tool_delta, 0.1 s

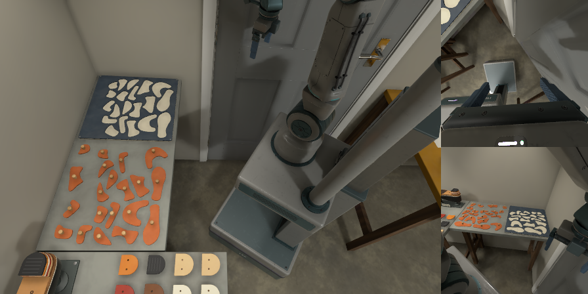R 197 593 839, 0 100 0, 52 0 85, 110. Base. Camera 1687, 7 84 54, 100 -8 0

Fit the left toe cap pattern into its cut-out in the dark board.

R500500500 B542502565
